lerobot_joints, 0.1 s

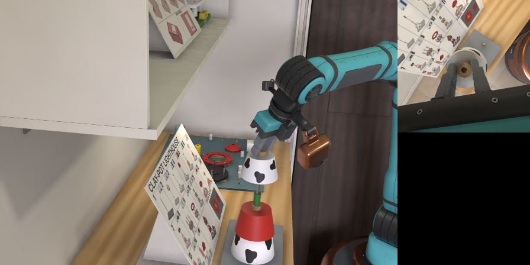R joints -76 8 81 -27 94 -86, 321 621 1080, 42 -16 -89, -34 -94 0, 25. Camera -151 1630 1557, 51 -78 -37, -83 -56 3
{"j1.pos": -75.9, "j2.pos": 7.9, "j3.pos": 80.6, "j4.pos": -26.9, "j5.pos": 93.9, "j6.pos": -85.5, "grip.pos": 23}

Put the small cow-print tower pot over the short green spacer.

{"j1.pos": -75.9, "j2.pos": 7.7, "j3.pos": 81.4, "j4.pos": -26.8, "j5.pos": 93.3, "j6.pos": -85.2, "grip.pos": 0}
